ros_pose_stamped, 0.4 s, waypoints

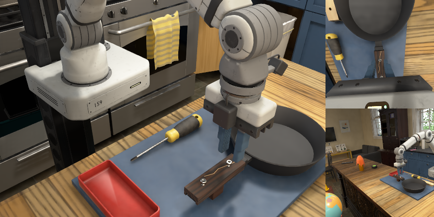R 680 -101 104, 1 -1 -100, 100 -8 1, 24. Camera 895 -503 508, -57 59 -58, 72 70 0
pose: {position: {x: 0.6805, y: -0.1006, z: 0.1037}, orientation: {x: 0.735, y: 0.678, z: 0.001, w: 0.004}}
gripper: {position: 0.0236}

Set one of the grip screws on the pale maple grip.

pose: {position: {x: 0.6819, y: -0.1021, z: 0.0837}, orientation: {x: 0.735, y: 0.678, z: 0.001, w: 0.004}}
